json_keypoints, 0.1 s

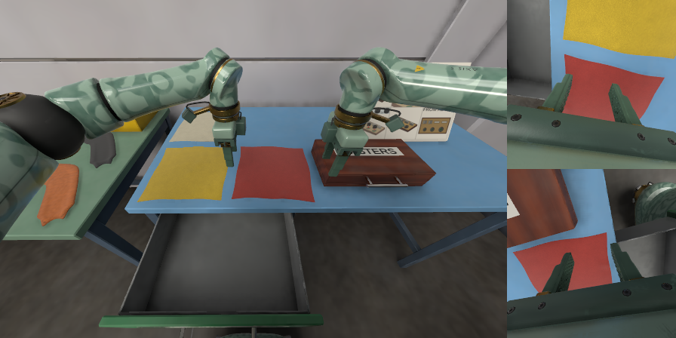R 529 -206 934, -1 0 -100, -100 4 1, 57. L 571 63 926, -1 -1 -100, 100 -5 -1, 56. Base. Head 0 46. Camera 203 0 1248, 70 0 -72, 0 -100 0
{"right": {"points": [530.2, -205.6, 1053.9, 567.4, -207.5, 933.5, 490.8, -204.2, 934.2]}, "left": {"points": [572.1, 64.6, 1046.0, 609.3, 60.9, 925.8, 533.1, 65.0, 926.3]}, "base": [0.0, 0.0, 0.000], "head": [0.000, 0.801]}

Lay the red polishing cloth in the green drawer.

{"right": {"points": [572.9, -188.7, 1041.2, 610.9, -191.2, 921.1, 534.4, -186.6, 921.3]}, "left": {"points": [598.7, 50.7, 1031.3, 636.9, 45.9, 911.4, 560.7, 50.1, 911.3]}, "base": [0.0, 0.1, 0.000], "head": [-0.002, 0.801]}
